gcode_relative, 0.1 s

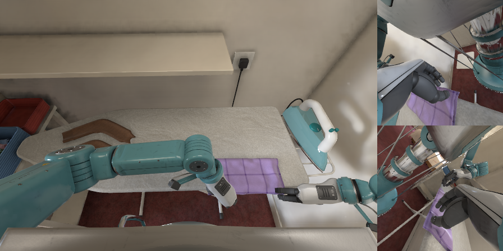R 236 -309 919, 26 25 -93, -5 97 24, 23, tips 15 28 124, 21 65 125, 4 66 125. L 237 -91 925, 22 0 -98, 65 75 14, 24, tips 15 -28 124, 21 -66 125, 4 -66 125. Base. Head 0 54. Camera 105 0 1478, 58 0 -81, 0 -100 0

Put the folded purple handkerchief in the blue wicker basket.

T1 G91 G1 X-3.8 Y0.2 Z4.4 A1.4 B2.1 C-2.0 S22.7
T2 G91 G1 X-2.1 Y4.3 Z4.5 A-0.4 B1.3 C1.8 S23.5
